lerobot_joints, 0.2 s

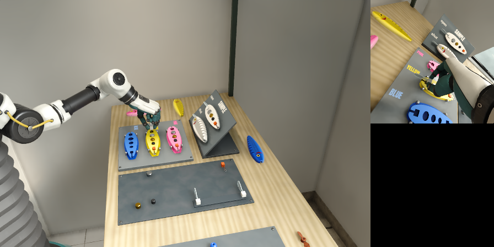R joints 23 2 71 -28 -69 51, 546 -324 46, -2 -3 -100, 67 -74 1, 2, tips 15 35 123, 16 58 124, 7 45 64, -10 42 57, -22 41 52. Torso joints 430. Base. Camera -148 -978 646, 69 49 -53, 56 -83 -4
{"j1.pos": 22.6, "j2.pos": 1.8, "j3.pos": 70.7, "j4.pos": -28.0, "j5.pos": -69.4, "j6.pos": 51.1, "grip.pos": 2, "thumb_x.pos": 15.3, "thumb_y.pos": 34.5, "thumb_z.pos": 123.1, "index_x.pos": 15.9, "index_y.pos": 58.5, "index_z.pos": 124.3, "middle_x.pos": 6.7, "middle_y.pos": 44.6, "middle_z.pos": 64.2, "ring_x.pos": -10.2, "ring_y.pos": 42.2, "ring_z.pos": 57.5, "little_x.pos": -21.7, "little_y.pos": 41.2, "little_z.pos": 52.4, "t1.pos": 430.0, "forward.pos": 0.0, "left.pos": 0.0, "turn_left.pos": 0.0}

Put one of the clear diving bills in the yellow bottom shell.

{"j1.pos": 23.6, "j2.pos": 0.7, "j3.pos": 66.9, "j4.pos": -32.4, "j5.pos": -68.7, "j6.pos": 53.4, "grip.pos": 0, "thumb_x.pos": 15.6, "thumb_y.pos": 37.7, "thumb_z.pos": 122.2, "index_x.pos": 16.1, "index_y.pos": 55.9, "index_z.pos": 123.6, "middle_x.pos": 6.6, "middle_y.pos": 44.6, "middle_z.pos": 64.1, "ring_x.pos": -10.1, "ring_y.pos": 42.0, "ring_z.pos": 57.5, "little_x.pos": -21.1, "little_y.pos": 40.4, "little_z.pos": 53.1, "t1.pos": 430.0, "forward.pos": 0.0, "left.pos": 0.0, "turn_left.pos": 0.0}
